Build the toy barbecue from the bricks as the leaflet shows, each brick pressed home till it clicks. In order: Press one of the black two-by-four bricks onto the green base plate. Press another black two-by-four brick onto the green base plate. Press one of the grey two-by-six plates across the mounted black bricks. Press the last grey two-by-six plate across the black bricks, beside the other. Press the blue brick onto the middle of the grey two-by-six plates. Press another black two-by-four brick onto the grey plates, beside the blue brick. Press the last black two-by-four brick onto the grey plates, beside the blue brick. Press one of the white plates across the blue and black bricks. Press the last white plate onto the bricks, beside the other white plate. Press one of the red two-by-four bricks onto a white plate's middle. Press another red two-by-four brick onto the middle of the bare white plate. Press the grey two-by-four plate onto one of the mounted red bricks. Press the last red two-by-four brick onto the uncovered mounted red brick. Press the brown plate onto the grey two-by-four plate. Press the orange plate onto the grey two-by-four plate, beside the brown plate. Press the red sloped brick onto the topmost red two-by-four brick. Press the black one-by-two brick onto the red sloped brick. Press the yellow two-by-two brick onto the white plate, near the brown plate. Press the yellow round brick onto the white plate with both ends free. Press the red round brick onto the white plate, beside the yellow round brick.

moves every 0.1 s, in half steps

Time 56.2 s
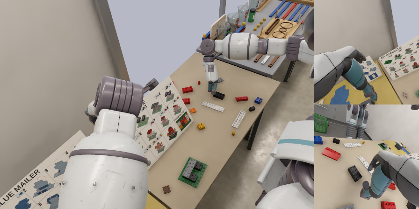C548 R551750502498600498495498400026t524526634i525590635m508555593e645678482 L449637352500600500577500436119t522514652i530370654m506370654e465618225

R547508623504438498500
R542516609504446498500
R533526586504456496500
R521526555504472496500e455488507
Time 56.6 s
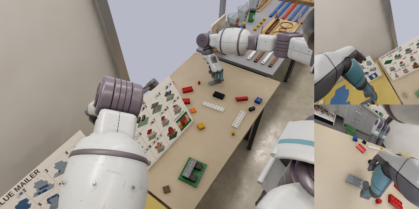C548 R559753523498600499532499405026t524526634i525590635m508555593e632675484 L449637352500600500577500436119t522514652i530370654m506370654e465618225

R510518529502484496500
hold
R502504500502498498500
hold
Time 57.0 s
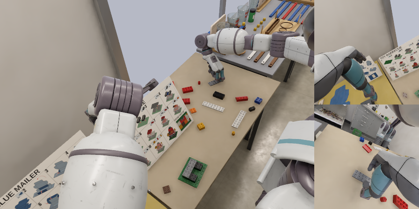C548 R560755527500600499539499408026t524526634i525590635m508555593e628674485 L449638352500600500577500436119t522514652i530370654m506370654e465618225

hold
hold
hold
R498510500
R498518498500502500500
